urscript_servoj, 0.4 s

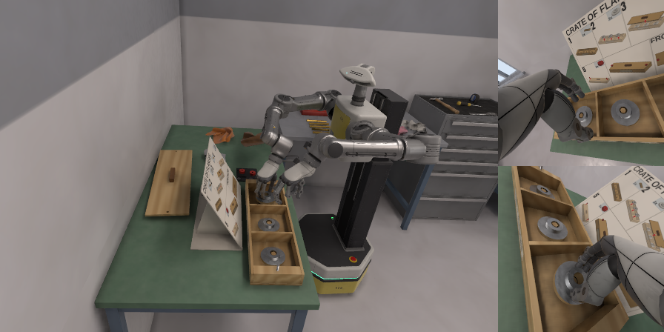R joints 102 -3 -82 55 -105 54 -136, 552 357 56, 0 0 -100, 74 67 0, 40, tips 13 19 134, 26 75 135, 7 76 136, -11 47 60. L joints 64 115 -64 99 -86 55 -153, 516 579 202, 0 1 -100, -94 -35 0, 65, tips 12 -10 134, 26 -91 136, 7 -91 136, -11 -44 71. Torso joints 607. Base. Camera 796 1478 866, -12 -85 -51, -99 10 7
servoj([1.7768, -0.0562, -1.4240, 0.9567, -1.8255, 0.9388, -2.3671]) # right
rq_move(157) # right
set_thumb([0.013, 0.019, 0.134]) # right
set_index([0.026, 0.075, 0.135]) # right
set_middle([0.007, 0.076, 0.136]) # right
set_ring([-0.011, 0.047, 0.060]) # right
servoj([1.1215, 2.0025, -1.1182, 1.7271, -1.5046, 0.9635, -2.6624]) # left
rq_move(96) # left
set_thumb([0.012, -0.010, 0.134]) # left
set_index([0.026, -0.091, 0.136]) # left
set_middle([0.007, -0.091, 0.136]) # left
set_ring([-0.011, -0.044, 0.071]) # left
set_torso([0.607])
set_base([0.000, 0.000, 0.0000])

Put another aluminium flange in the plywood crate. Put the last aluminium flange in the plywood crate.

servoj([1.7711, -0.0608, -1.4379, 0.9526, -1.8253, 0.9265, -2.3629]) # right
rq_move(194) # right
set_thumb([0.008, 0.045, 0.128]) # right
set_index([0.024, 0.062, 0.131]) # right
set_middle([0.007, 0.064, 0.132]) # right
servoj([1.1209, 2.0027, -1.1189, 1.7281, -1.5052, 0.9621, -2.6616]) # left
set_index([0.025, -0.091, 0.136]) # left
set_middle([0.007, -0.091, 0.135]) # left
